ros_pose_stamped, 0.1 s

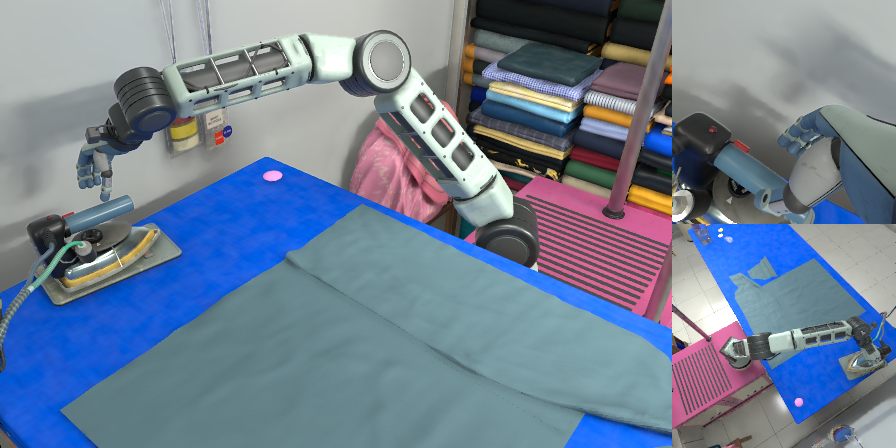R 874 -583 161, 29 -2 -96, -5 -100 1, 48, tips 13 9 104, 18 70 105, 3 70 105, -10 70 102, -24 72 91. Camera 1341 361 742, -63 -53 -56, -64 77 0
pose: {position: {x: 0.8736, y: -0.5832, z: 0.1609}, orientation: {x: 0.989, y: -0.022, z: 0.148, w: 0.007}}
gripper: {position: 0.0484}
thumb: {thumb_x: 0.0125, thumb_y: 0.0090, thumb_z: 0.1044}
index: {index_x: 0.0177, index_y: 0.0697, index_z: 0.1053}
middle: {middle_x: 0.0035, middle_y: 0.0703, middle_z: 0.1048}
ring: {ring_x: -0.0102, ring_y: 0.0701, ring_z: 0.1019}
little: {little_x: -0.0237, little_y: 0.0717, little_z: 0.0914}

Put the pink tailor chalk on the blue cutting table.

pose: {position: {x: 0.8274, y: -0.5783, z: 0.1748}, orientation: {x: 0.991, y: 0.000, z: 0.134, w: 0.003}}
gripper: {position: 0.0483}
thumb: {thumb_x: 0.0127, thumb_y: 0.0087, thumb_z: 0.1044}
index: {index_x: 0.0170, index_y: 0.0705, index_z: 0.1054}
middle: {middle_x: 0.0035, middle_y: 0.0710, middle_z: 0.1047}
ring: {ring_x: -0.0102, ring_y: 0.0702, ring_z: 0.1019}
little: {little_x: -0.0236, little_y: 0.0718, little_z: 0.0913}
